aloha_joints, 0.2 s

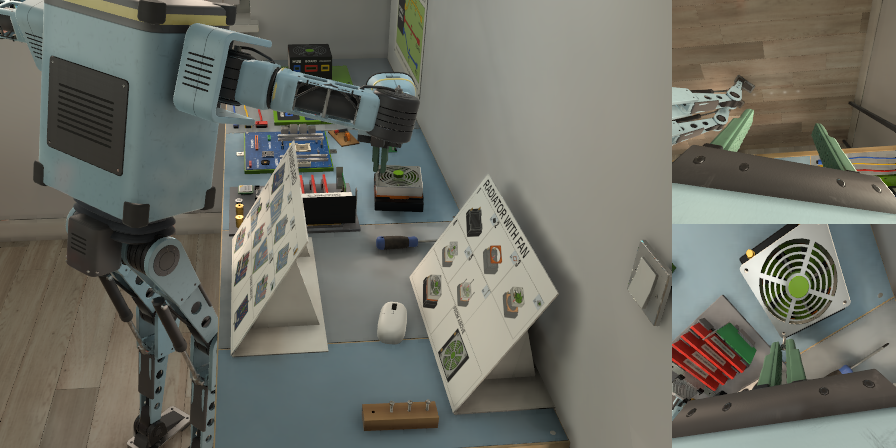R joints 82 65 -84 105 -103 79 -158, 431 -370 117, 0 0 -100, 31 -95 0, 8. L joints 117 103 -97 141 -88 96 -28, 241 419 263, 0 1 -100, 91 41 1, 82. Torso joints 490. Base. Camera -1065 -1266 1021, 70 48 -53, 58 -82 2
[2.044, 1.802, -1.687, 2.467, -1.535, 1.681, -0.482, 0.75, 1.431, 1.139, -1.465, 1.829, -1.793, 1.370, -2.753, 0.07, 0.490, 0.000, 0.000, 0.000]

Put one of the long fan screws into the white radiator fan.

[2.044, 1.801, -1.688, 2.467, -1.536, 1.681, -0.482, 0.75, 1.432, 1.136, -1.464, 1.826, -1.791, 1.373, -2.752, 0.00, 0.490, 0.000, 0.000, 0.000]
